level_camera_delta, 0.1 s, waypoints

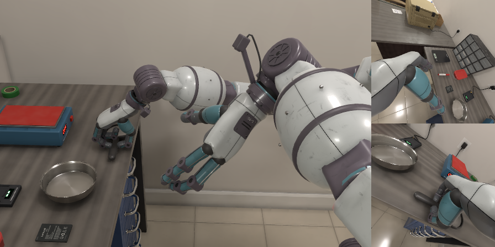R -219 826 1102, -1 100 0, -100 -1 6, 3, tips 24 40 131, 27 73 133, 8 53 88. L -9 500 669, -71 58 40, 20 -37 90, 119, tips 21 14 152, 30 -130 154, 6 -130 154. Camera 823, 0 55 83, 100 0 0

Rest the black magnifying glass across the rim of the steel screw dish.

R499466496499500500497t501513495i502487495m501500494 L500500500
